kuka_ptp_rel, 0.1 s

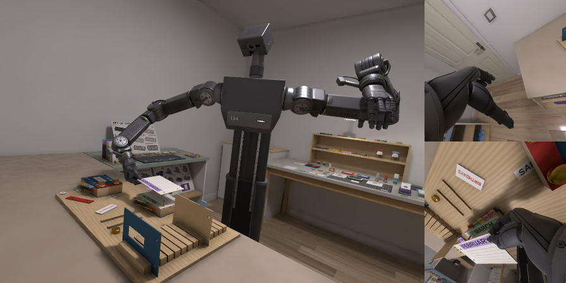R joints -32 69 -1 85 127 -60 70, 329 -392 109, 27 95 -12, -3 -12 -99, 0, tips 13 35 104, 20 44 105, 5 44 105, -8 35 47, -18 35 42. L joints -45 82 68 133 80 -81 36, 396 360 419, 0 0 -100, -100 0 0, 81, tips 13 10 103, 18 -89 104, 3 -90 105, -11 -90 102, -24 -88 86. Torso joints 845. Base. Camera 1102 124 400, -95 -27 -12, -29 95 10

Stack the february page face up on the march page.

R: PTP_REL {A1 0.19, A2 -0.11, A3 -0.14, A4 -0.11, A5 -0.11, A6 -0.04, A7 0.00}
